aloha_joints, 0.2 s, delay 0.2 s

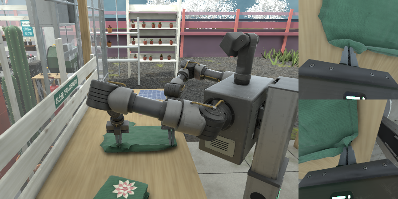R joints 98 4 -109 113 -50 9 67, 353 43 845, -25 28 -93, -74 -67 0, 3. L joints 107 36 -118 104 -62 7 -71, 546 253 873, 10 -11 -99, -74 -67 0, 3. Torso joints 662. Base. Camera -200 906 1486, 59 -72 -36, -77 -64 0
[1.875, 0.629, -2.063, 1.813, -1.074, 0.121, -1.238, 0.03, 1.707, 0.077, -1.901, 1.969, -0.868, 0.165, 1.170, 0.03, 0.662, 0.000, 0.000, 0.000]

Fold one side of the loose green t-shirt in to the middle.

[1.861, 0.336, -2.112, 1.482, -1.223, 0.329, -1.295, 0.01, 1.625, 0.238, -1.891, 1.910, -0.773, 0.307, 0.991, 0.01, 0.662, 0.000, 0.000, 0.000]
